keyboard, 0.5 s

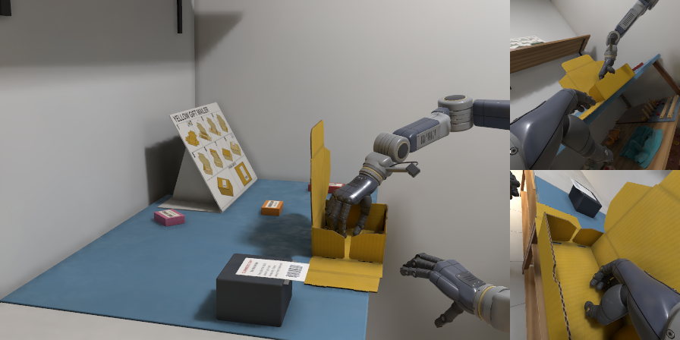R 230 413 1230, -11 99 -7, -83 -13 -54, 30, tips 15 25 123, 21 69 125, 4 69 125, -13 70 122, -28 72 109. L 332 441 949, -37 67 65, 33 74 -58, 89, tips 15 5 124, 21 -99 126, 4 -99 125, -13 -99 122, -28 -99 105. Base. Camera 1253, 0 21 98, 100 -1 0

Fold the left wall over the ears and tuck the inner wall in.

R> z4 thumb 1 1 1 L> a33 f52 w18 i9 j5 x1
